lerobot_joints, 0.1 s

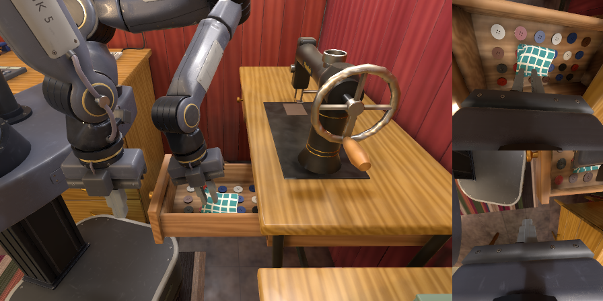R joints -31 44 -11 135 -50 15 -34, 289 -99 767, 0 0 -100, 96 27 0, 0. L joints 14 78 39 114 69 -65 -151, 404 50 683, 23 6 -97, 93 26 24, 14. Torso joints 469. Camera 559 -362 1130, -22 78 -58, 96 27 0
{"right_j1.pos": -30.6, "right_j2.pos": 44.0, "right_j3.pos": -11.0, "right_j4.pos": 134.7, "right_j5.pos": -49.5, "right_j6.pos": 14.6, "right_j7.pos": -34.1, "right_grip.pos": 0, "left_j1.pos": 13.8, "left_j2.pos": 77.9, "left_j3.pos": 38.8, "left_j4.pos": 113.6, "left_j5.pos": 68.8, "left_j6.pos": -64.5, "left_j7.pos": -150.7, "left_grip.pos": 13, "t1.pos": 468.6}

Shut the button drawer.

{"right_j1.pos": -30.5, "right_j2.pos": 43.9, "right_j3.pos": -10.8, "right_j4.pos": 134.7, "right_j5.pos": -49.5, "right_j6.pos": 14.8, "right_j7.pos": -34.2, "right_grip.pos": 0, "left_j1.pos": 14.6, "left_j2.pos": 74.4, "left_j3.pos": 41.5, "left_j4.pos": 115.8, "left_j5.pos": 72.1, "left_j6.pos": -65.7, "left_j7.pos": -152.3, "left_grip.pos": 32, "t1.pos": 467.9}
